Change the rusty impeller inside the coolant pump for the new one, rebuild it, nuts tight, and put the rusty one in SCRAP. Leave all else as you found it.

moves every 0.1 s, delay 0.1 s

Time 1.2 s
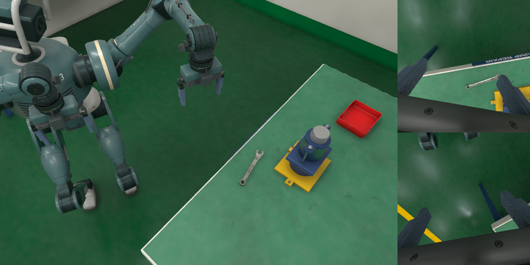C552 R408665378500600500591500541110e336622358 L503660413500600500592500540110e476620481

hold
R500497500 L500497500
R500491500e500491500 L500491500e500491500
R500482500e500482500 L500482500e500482500
R500475500e500476500 L500475500e500476500
R500473500e500476501 L500472500e499475499
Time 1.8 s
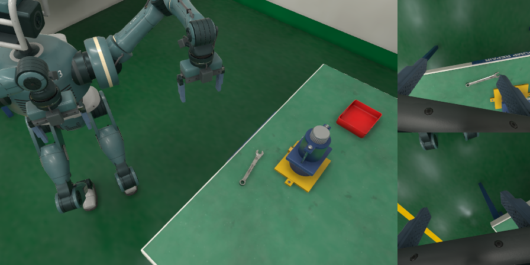C552 R408658378500600500591500540110e336616359 L503654413500600500592500540110e476613481

R500475500e500477501 L500475500e499477499
R500479500e500479500 L500479500e500479500
R500481500e500480499 L500482500e501480501
R500486500e500481498 L500486500e502481502
L500493500
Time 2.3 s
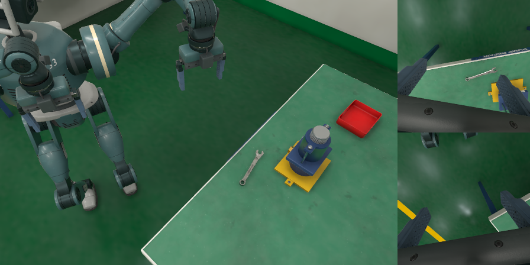C552 R408647378500600500591500541110e337605359 L503643413500600500592500540110e476602481

R500499500
hold
hold
hold
L500500500
B501501501
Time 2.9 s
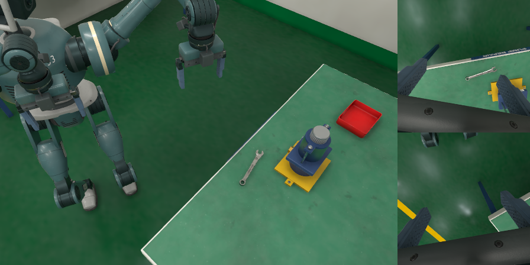C552 R408647378500600500591500541110e336604358 L503642413500600500592500540110e476602481

B502504502
B504507503
B506509503
B508512505
B509514506
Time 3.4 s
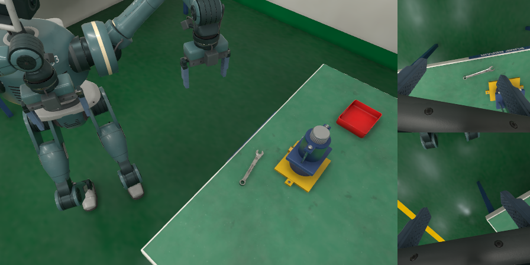C552 R413647378500600500591500541110e342604357 L507642413500600500591500541110e480602482

B511517507
B512519508
B513522509
B515524510
B516526511
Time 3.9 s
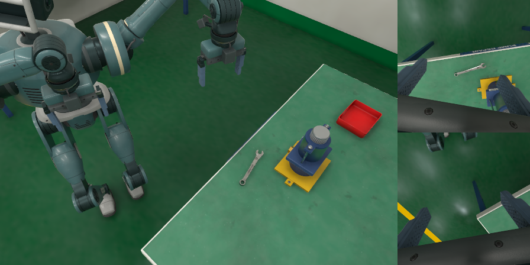C552 R428647378500600500590500544110e357604355 L521642416500600500590500543110e491602484

B518528512
B519530513
B520532514
B520534514
R500500500 B522535515
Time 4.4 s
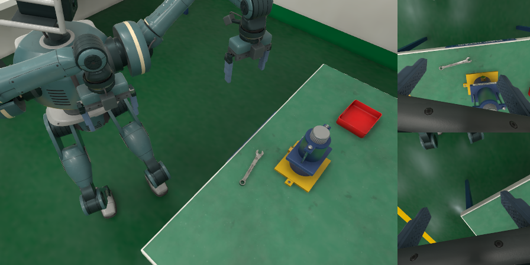C552 R450647378500600500587500548110e380604353 L541642421500600500588500548110e508602487

B523536515
B523538516
B524539517
B525540517
B525541517
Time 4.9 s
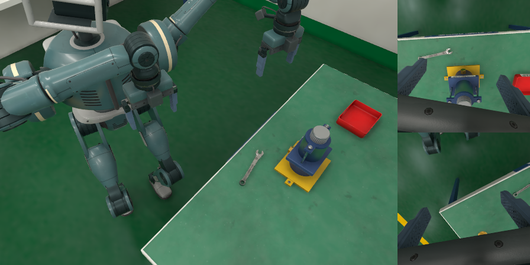C552 R477647381500600500584500553110e408604351 L565642429500600500585500553110e528602493

B525542517
B526543518
B526542518
B526542518
B526542518
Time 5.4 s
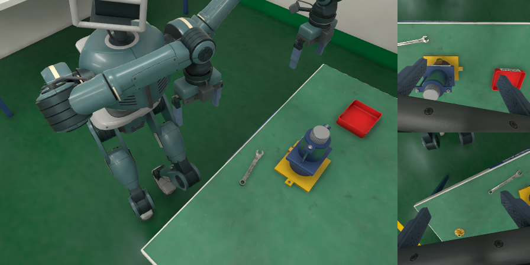C552 R507647385500600500581500559110e440604351 L591642439500600500581500558110e551602500

B526543518
B526542518
B526542518
B526541518
B525540517
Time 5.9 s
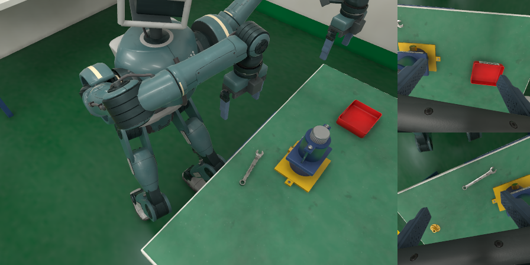C552 R536647391500600500577500564110e472604353 L617642451500600500577500563110e573602509

B524539516
B523538516
B522537516
B521535515
B521533514
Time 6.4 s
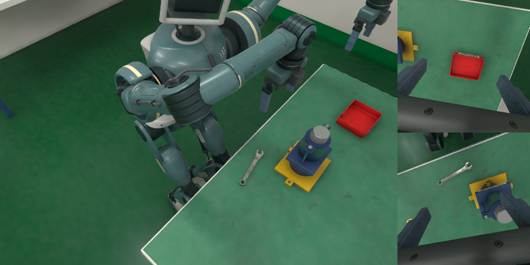C552 R562647399499600500573500568110e500604357 L640642463500600500574500568110e592602518

B520531513
B519530513
B517528512
B516526511
B515524510
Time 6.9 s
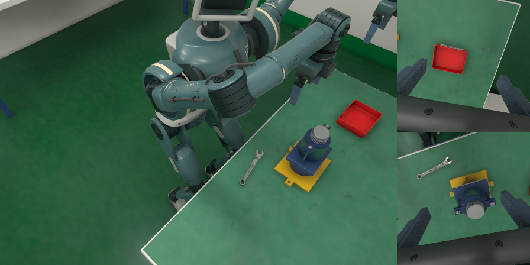C552 R582647405499600500570500571110e522604361 L657642473500600500571500571110e606602526

B513521509
B512518508
B510516507
B509514506
B507512505
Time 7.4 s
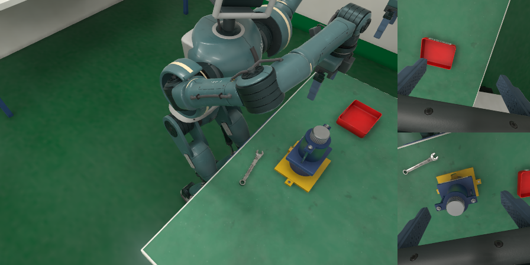C552 R594647410499600500568500573110e536604364 L667642479500600500569500573110e615602531

B506509504
B504506502
B502504501
hold
hold
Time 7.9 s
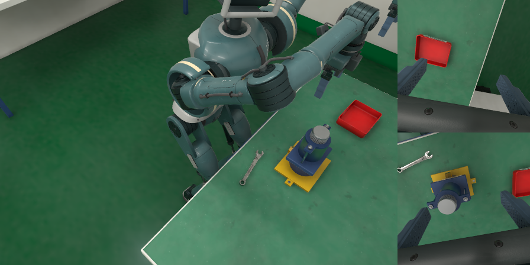C552 R598647412499600500567500574110e540604365 L670642482500600500568500573110e618602533

hold
hold
hold
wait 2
L500501502500501500500
L500502506499502500500
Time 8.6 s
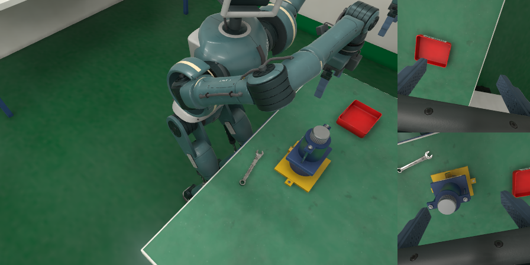C552 R598647411500600500567500574110e540604365 L670642482500600500568500573110e618602533

L499503509498503501500e497505508
L499504512498505501500e496506510
L498506513497506501500e496508513
L498508515496508501500e496511516
L497511517496509502500e496514517
